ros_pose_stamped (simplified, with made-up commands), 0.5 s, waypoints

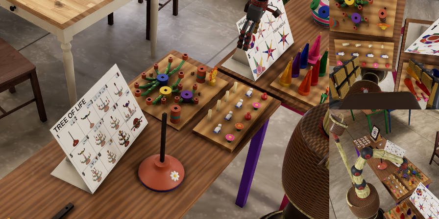R 545 -72 310, 7 2 -100, 27 -96 0, 124. Base. Camera -284 1311 1387, 49 -53 -69, -71 -71 4
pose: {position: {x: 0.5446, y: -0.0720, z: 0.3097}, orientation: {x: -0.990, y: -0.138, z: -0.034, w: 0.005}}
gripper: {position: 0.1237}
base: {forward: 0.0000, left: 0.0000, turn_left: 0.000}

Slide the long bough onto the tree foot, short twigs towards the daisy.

pose: {position: {x: 0.6615, y: 0.0035, z: 0.2463}, orientation: {x: -0.908, y: -0.400, z: -0.113, w: 0.049}}
gripper: {position: 0.0667}
